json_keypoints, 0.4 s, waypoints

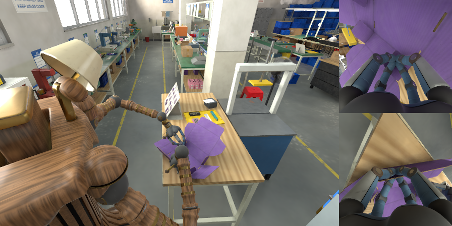R 542 -58 65, 20 33 -92, 57 73 38, 2, tips 0 -11 178, 11 -1 179, 0 11 178, -11 1 179. L 701 114 66, 28 -64 -71, -85 17 -49, 4, tips 0 12 178, 13 1 178, 0 -11 178, -12 0 179. Base. Camera 65 -664 1019, 46 70 -54, 83 -55 0
{"right": {"points": [518.3, -97.3, 175.8, 535.6, -65.9, 60.8, 548.2, -49.7, 69.2], "thumb": [0.0, -11.0, 178.0], "index": [11.3, -0.7, 178.6], "middle": [-0.2, 10.8, 177.8], "ring": [-10.8, 1.2, 178.7]}, "left": {"points": [666.8, 191.2, 151.2, 690.8, 116.5, 59.7, 711.0, 112.5, 71.4], "thumb": [0.0, 12.4, 177.8], "index": [12.7, 1.0, 178.3], "middle": [0.0, -10.8, 177.8], "ring": [-12.5, 0.5, 178.7]}, "base": [0.0, 0.0, 0.000]}

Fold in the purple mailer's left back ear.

{"right": {"points": [519.8, -95.9, 171.6, 537.1, -64.4, 56.7, 548.6, -49.8, 64.2], "thumb": [-1.0, 11.9, 162.0], "index": [-21.7, 10.2, 153.6], "middle": [-2.3, -22.1, 151.9], "ring": [24.2, -14.8, 150.7]}, "left": {"points": [672.3, 165.0, 140.4, 705.0, 95.6, 47.6, 722.4, 93.9, 57.1], "thumb": [0.0, 10.6, 176.5], "index": [10.2, 1.5, 176.1], "middle": [0.0, -8.2, 175.8], "ring": [-8.9, 0.1, 176.3]}, "base": [-0.4, -0.2, 0.000]}
